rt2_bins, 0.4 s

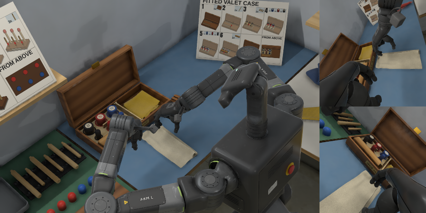R 457 -40 85, 2 1 -100, 96 29 2, 58, tips 15 10 124, 24 84 125, 6 83 125, -10 40 66, -21 39 60. L 429 157 182, 0 1 -100, -57 82 1, 33, tips 15 -23 124, 24 -71 125, 7 -70 125, -10 -40 66, -21 -39 59. Base. Camera -484 926 1496, 51 -51 -69, -73 -68 -5

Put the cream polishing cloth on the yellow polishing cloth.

0 124 132 125 128 128 103 100 128 128 128 128 128 128 128 128 128 128 128 128 128 128 128 128 128 128 128 128 128 169 128 128 128 128 128 128 128 128 128 128 128 128 128 128 128 128 128 128
